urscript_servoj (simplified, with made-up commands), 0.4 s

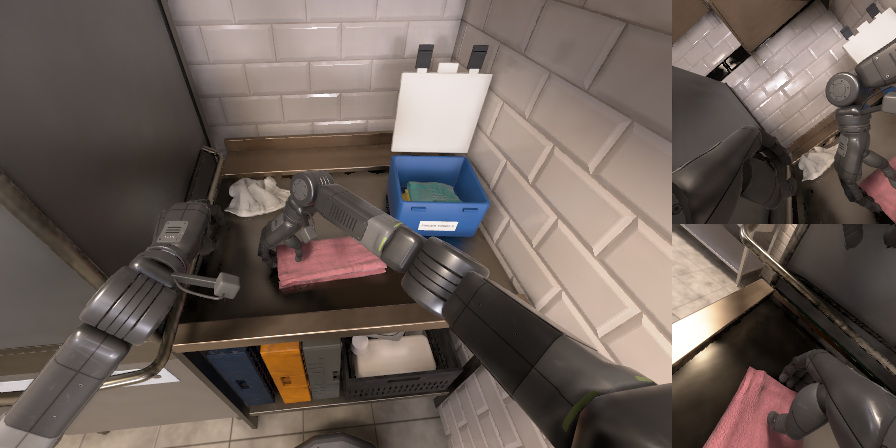R joints 60 -3 -57 47 70 -73 -55, 523 74 894, 0 -13 -99, -3 99 -13, 44, tips 15 17 125, 21 76 126, 4 76 125, -13 77 122, -28 79 110. L joints 16 38 -27 137 -2 -68 44, 463 179 1077, 61 -5 -79, -79 7 -61, 19, tips 15 -30 124, 21 -64 125, 4 -64 125, -13 -64 122, -28 -65 109. Torso joints 382. Base. Head -6 46. Camera 73 -6 1476, 69 -7 -72, -10 -100 0
right: servoj([1.0531, -0.0487, -1.0007, 0.8143, 1.2225, -1.2711, -0.9615])
right: rq_move(139)
right: set_thumb([0.015, 0.017, 0.125])
right: set_index([0.021, 0.076, 0.126])
right: set_middle([0.004, 0.076, 0.125])
right: set_ring([-0.013, 0.077, 0.122])
right: set_little([-0.028, 0.079, 0.110])
left: servoj([0.2795, 0.6556, -0.4636, 2.3902, -0.0434, -1.1827, 0.7639])
left: rq_move(205)
left: set_thumb([0.015, -0.030, 0.124])
left: set_index([0.021, -0.064, 0.125])
left: set_middle([0.004, -0.064, 0.125])
left: set_ring([-0.013, -0.064, 0.122])
left: set_little([-0.028, -0.065, 0.109])
set_torso([0.382])
set_base([0.000, 0.000, 0.0000])
set_head([-0.0985, 0.7983])

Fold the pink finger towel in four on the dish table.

right: servoj([1.0672, -0.0547, -1.0804, 0.7612, 1.2967, -1.2109, -0.9855])
right: rq_move(138)
right: set_index([0.021, 0.076, 0.125])
left: set_ring([-0.013, -0.063, 0.121])
set_base([0.000, 0.000, -0.0001])
set_head([-0.0970, 0.7986])
